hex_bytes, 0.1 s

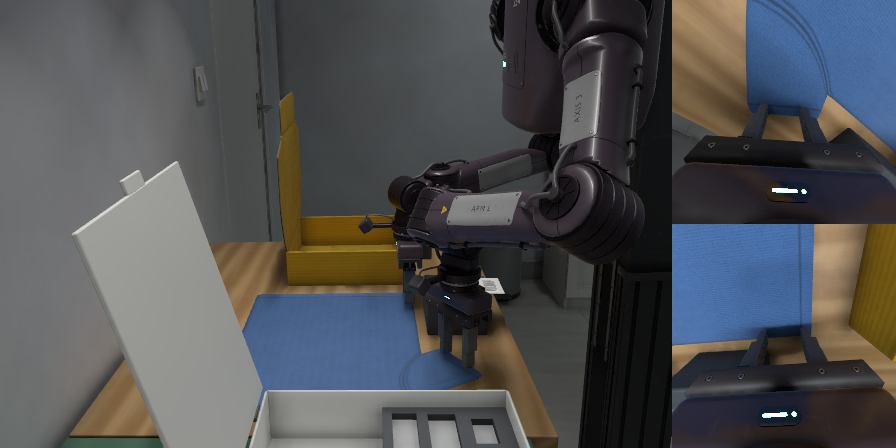R 133 531 1235, 0 100 0, 5 0 100, 47. L 185 530 973, 0 100 0, -50 0 87, 46. Base. Camera 554, -1 29 96, 100 3 0

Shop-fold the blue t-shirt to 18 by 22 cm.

8087FB80F8008008009268007FF80C80080080094D800800800
